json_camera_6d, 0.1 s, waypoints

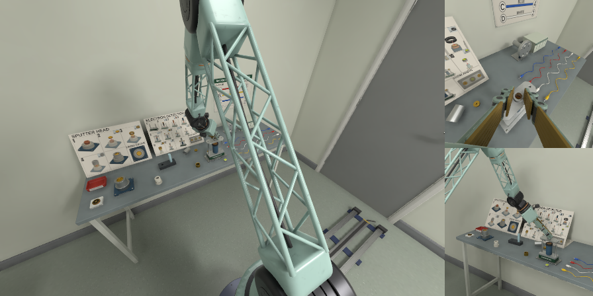R -57 -84 1075, 24 22 94, 93 22 -29, 29. Base. Camera 776, 0 -80 -61
{"arm": {"position": [-0.057, -0.084, 1.075], "rotation": [0.273, -0.949, 0.155, 0.932, 0.221, -0.288], "gripper": 0.029}, "base": [0.000, 0.000, 0.000]}

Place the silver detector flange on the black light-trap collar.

{"arm": {"position": [-0.058, -0.083, 1.076], "rotation": [0.275, -0.949, 0.156, 0.931, 0.222, -0.289], "gripper": 0.000}, "base": [0.000, -0.001, -0.001]}
